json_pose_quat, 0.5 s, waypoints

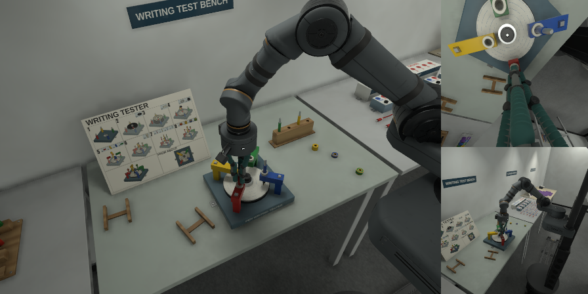R 486 301 151, 0 1 -100, -27 -96 -1, 11. Base. Camera -19 559 786, 70 -28 -66, -43 -90 -7
{"arm": {"position": [0.486, 0.301, 0.151], "rotation": [0.005, -0.991, 0.135, -0.001], "gripper": 0.011}, "base": [0.000, 0.000, 0.000]}

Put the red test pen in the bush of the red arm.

{"arm": {"position": [0.485, 0.301, 0.142], "rotation": [0.006, -0.991, 0.135, -0.002], "gripper": 0.008}}
